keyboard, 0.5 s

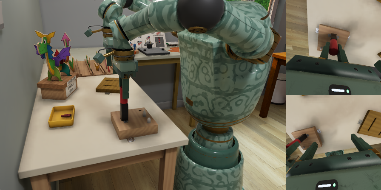R -119 245 868, 0 100 -1, -33 1 94, 110. L -58 290 699, 1 100 0, -33 0 94, 25. Base. Camera 426, 1 39 92, 100 -2 0

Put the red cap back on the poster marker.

L> f7 x25
